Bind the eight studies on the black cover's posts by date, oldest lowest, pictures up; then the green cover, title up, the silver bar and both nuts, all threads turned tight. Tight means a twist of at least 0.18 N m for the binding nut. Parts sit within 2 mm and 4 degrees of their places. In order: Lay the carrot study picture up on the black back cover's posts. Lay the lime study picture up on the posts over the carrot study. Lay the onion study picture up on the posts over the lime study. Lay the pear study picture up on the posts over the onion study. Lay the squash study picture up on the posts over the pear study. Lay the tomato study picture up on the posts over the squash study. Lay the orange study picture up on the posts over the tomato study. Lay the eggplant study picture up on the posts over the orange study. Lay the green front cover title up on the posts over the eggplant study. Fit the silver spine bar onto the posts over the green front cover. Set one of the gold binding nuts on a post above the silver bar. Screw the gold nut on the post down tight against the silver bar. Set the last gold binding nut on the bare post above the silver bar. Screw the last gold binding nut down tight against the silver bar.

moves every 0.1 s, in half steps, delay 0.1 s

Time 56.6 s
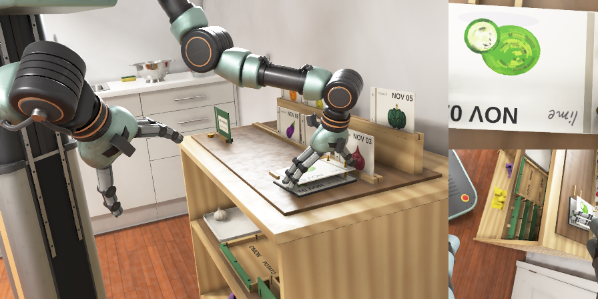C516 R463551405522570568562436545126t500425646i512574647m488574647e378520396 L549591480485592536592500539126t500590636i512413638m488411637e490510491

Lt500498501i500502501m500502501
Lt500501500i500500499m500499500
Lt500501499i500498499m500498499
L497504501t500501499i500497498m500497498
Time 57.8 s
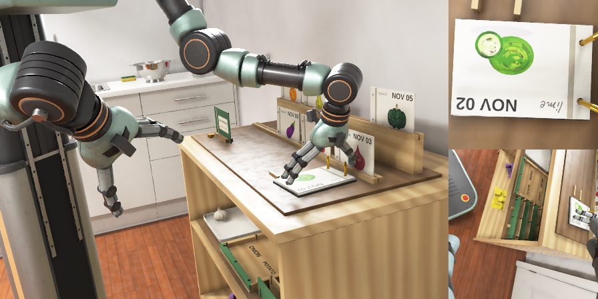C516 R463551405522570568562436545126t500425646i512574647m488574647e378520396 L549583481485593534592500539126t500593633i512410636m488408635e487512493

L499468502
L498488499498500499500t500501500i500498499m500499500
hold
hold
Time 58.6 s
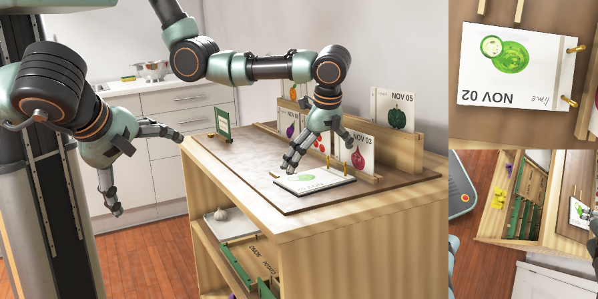C516 R463551405522570568562436545126t500425646i512574647m488574647e378520396 L549577482503595531583480552126t500591635i512409636m488409635e477517498

L493474510497466446500
L500478511495466444500
L507484514493466445500
L513488514491466444500
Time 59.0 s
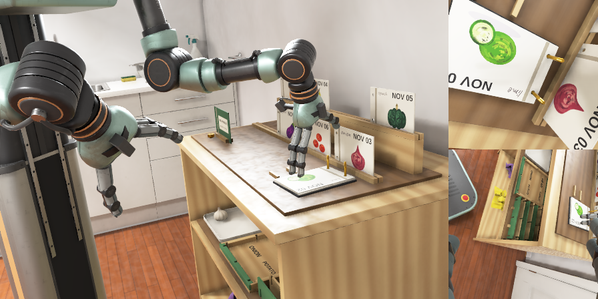C516 R463551405522570568562436545126t500425646i512574647m488574647e378520396 L550574484529590532558457569126t500592635i512409636m488409636e462521501

L516492518490466446500
L516498520488466445500
L519502521486468446500
L522506520484470445500
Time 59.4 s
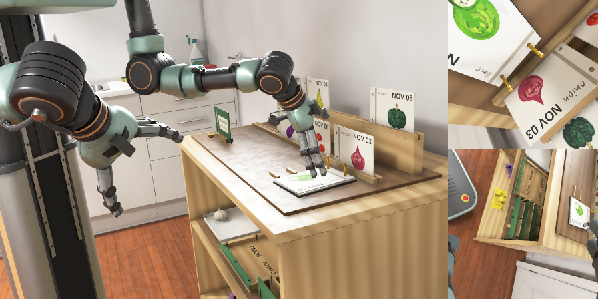C516 R463551405522570568562436545126t500425646i512574647m488574647e378520396 L554573488554576535519448583126t500592635i512409636m488409636e452522503

L524510521481472447500
L525510519478472445500
L526510520474476443500
L527510518471480446500
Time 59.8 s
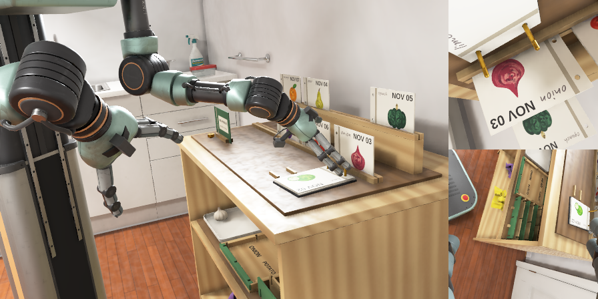C516 R463551405522570568563436545126t500425646i512574647m488574647e378520396 L560574492574556538484461590126t500592635i512409636m488409636e449522505

L531508520463486448500
L534504517462490451500
L529504514468496463500
L521500511476498475500
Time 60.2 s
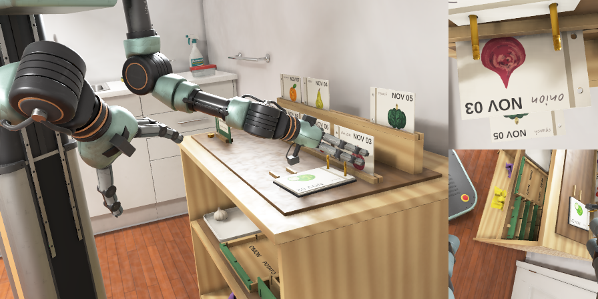C516 R463551405522570568562436545126t500425646i512574647m488574647e378520396 L568576495587537532468492595126t500592635i512409636m488409636e451522508

L510498507486500487500
L502498501493500495500
hold
hold
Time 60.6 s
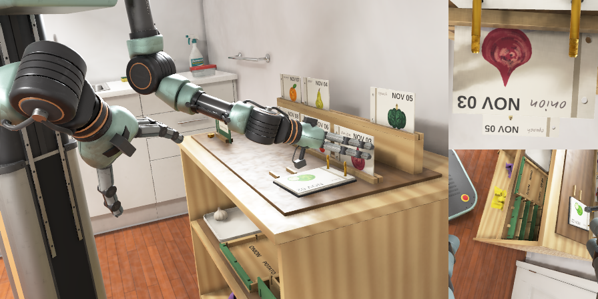C516 R463551405522570568562436545126t500425646i512574647m488574647e378520396 L569576496589534530468500595126t500592635i512409636m488409636e452522510

L515504506
L529510512
L533508514
L528502510t500502499i500499499m500498499
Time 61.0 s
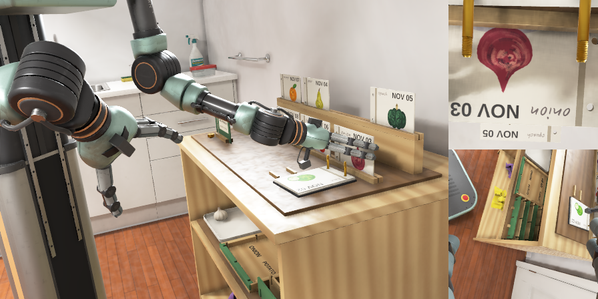C516 R463552405522570568563436545126t500425646i512574647m488574647e378520396 L574577497589534530468500595126t500592635i512409636m488409636e457522510

L518498508
L511496505t500502499
L504498502i500499499m500499499
hold
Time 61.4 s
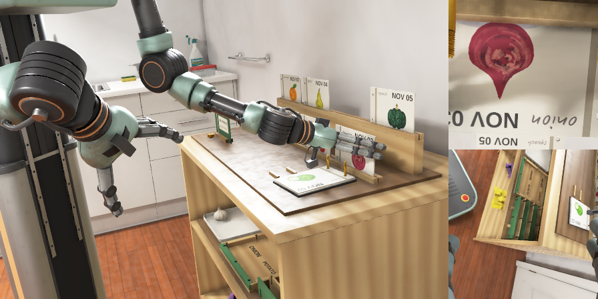C516 R463551405522570568562436545126t500425646i512574647m488574647e378520396 L577577498589534530468500595126t500594634i512408634m488407635e460521510

hold
Lt500493505i500504503m500503502
Lt500486509i500512509m500511508
Lt500491506
Lt500497502i500502501m500502501
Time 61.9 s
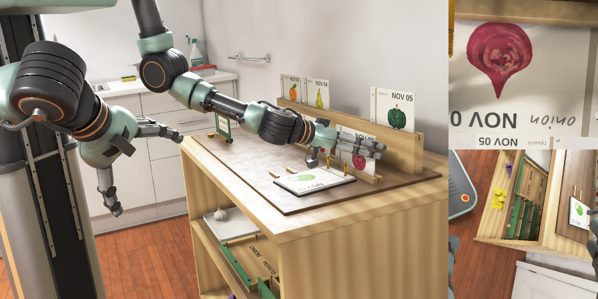C516 R463551405522570568562436545126t500425646i512574647m488574647e378520396 L577577498589534530468500595126t500590637i512412639m488410637e460521510

Lt500494503m500504501
Lt500490506i500504501m500507503
Lt500487507i500506503m500509504
L494498500i500507503
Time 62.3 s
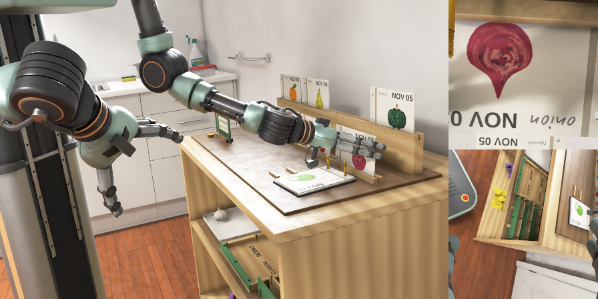C516 R463551405522570568562436545126t500425646i512574647m488574647e378520396 L577577498589534530468500595126t500589637i512412638m488411637e460521510

L490498498
L493498497
hold
hold
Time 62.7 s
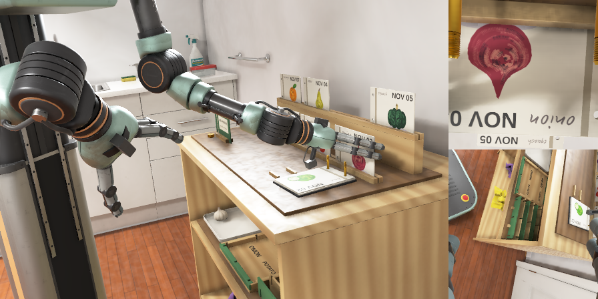C516 R463551405522570568563436545126t500425646i512574647m488574647e378520396 L576577498589534530468500595126t500589637i512413638m488411637e459522509

hold
L497482501
L496464500
L496456500
L492454499
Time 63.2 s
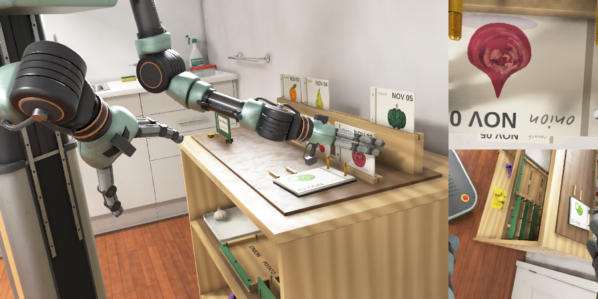C516 R463551405522570568563436545126t500425646i512574647m488574647e378520396 L576573498589534530468500595126t500588637i512412637m488411636e457522511

L473452493501504503500
L453452489503512508500
L452460491509528519500
L465470496514542528500
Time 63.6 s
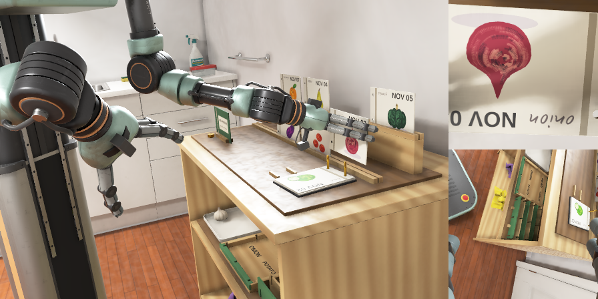C516 R463552405522570568562436545126t500425646i512574647m488574647e378520396 L568563496589540523477495597126t500588637i512412637m488411636e447521517

L471486496519548536500t500490505i500507504m500509505
L474502495522546542500
L474514489524544545500
L473520482524542545500
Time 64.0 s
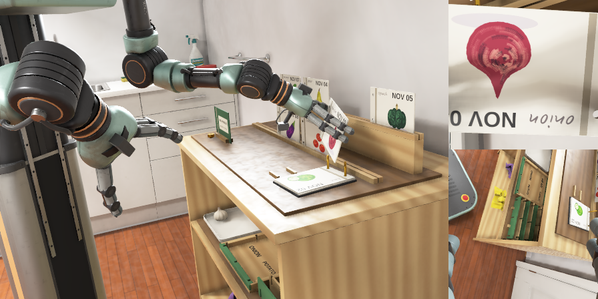C516 R463551405522570568562436545126t500425646i512574647m488574647e378520396 L563562494580560504510481598126t500588637i512412637m488411636e448518532

L473522478527540548500
L474522478528536551500
L475522477528536551500
L475524477528536551500
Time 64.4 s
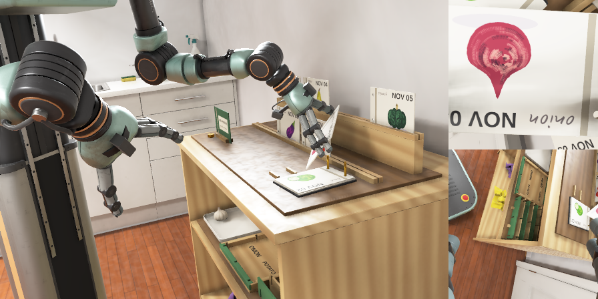C516 R463551405522570568562436545126t500425646i512574647m488574647e378520396 L557569489551586499548472583126t500588637i512412638m488411636e458518529

L476524479528534551500
L478524480529534549500
L479524478529534549500
L481526479529532549500
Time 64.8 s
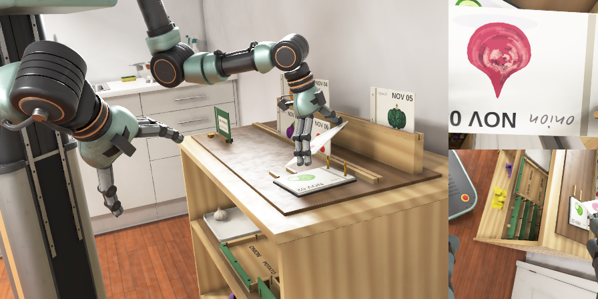C516 R463551405522570568563436545126t500425646i512574647m488574647e378520396 L551575485517598510576480562126t500588637i512412638m488411636e470519514

L486526481527532548500
L489528485526532546500
L492528488520526535500
L494528493511516520500
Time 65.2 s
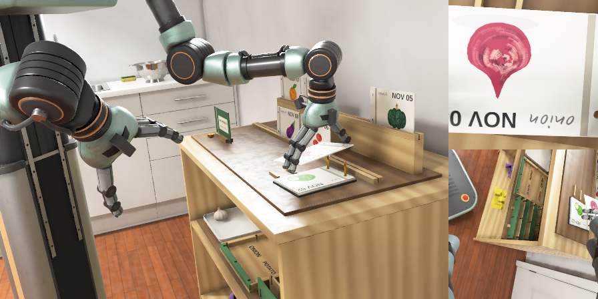C516 R463552405522570568563436545126t500425646i512574647m488574647e378520396 L549580482492596526590496543126t500588637i512412638m488411636e482515499

L496518500505506509500t500491505i500508504m500510506
hold
L499498502500500500500
L499498502
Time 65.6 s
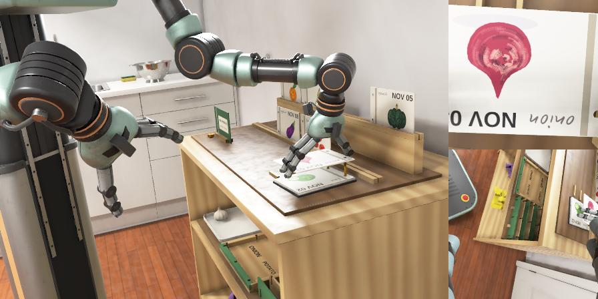C516 R463551405522570568562436545126t500425646i512574647m488574647e377520396 L548584481487595530592501539126t500588637i512413638m488411637e485514496

hold
hold
L497502501499500497500
L497506501495500496500
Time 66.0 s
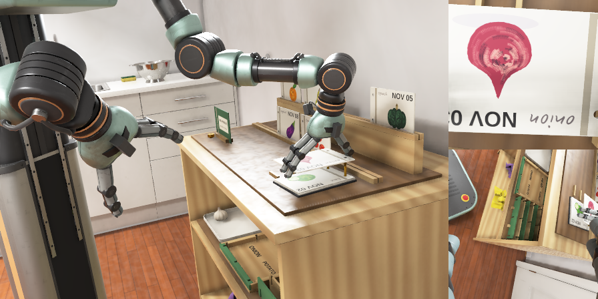C516 R463552405522570568563436545126t500425646i512574647m488574647e378520396 L548584481487595530592501538126t500589637i512413638m488411637e484514497

L497508501
L499506502
L498508499
L500508500
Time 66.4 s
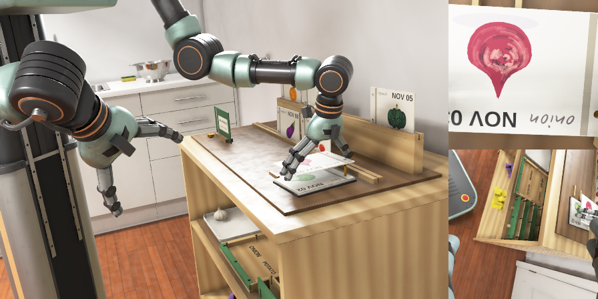C516 R463551405522570568562436545126t500425646i512574647m488574647e378520396 L548586482488595528592500538126t500589637i512413638m488411637e484514497

L498508499
L498508499
L498508499
L499508502
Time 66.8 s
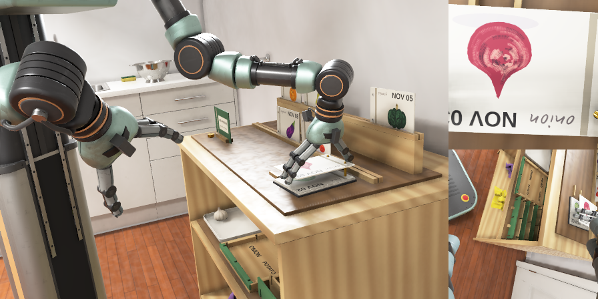C516 R463551405522570568562436545126t500425646i512574647m488574647e378520396 L548588481488595528592500538126t500589637i512413638m488411637e484514497

L497508501
L497508501
hold
hold
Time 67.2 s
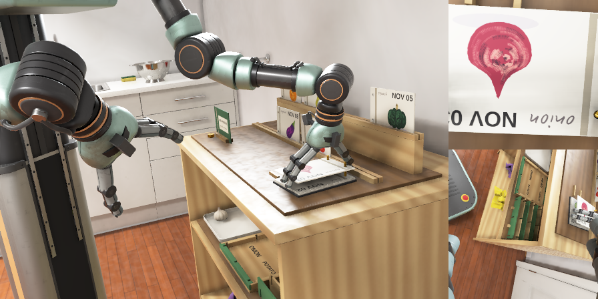C516 R463551405522570568562436545126t500425646i512574647m488574647e378520396 L548590481488595528592500538126t500589637i512413638m488411637e485514496

hold
L499506502
L500512500t500493504i500506503m500507504
L500510500t500498501i500502501m500502501
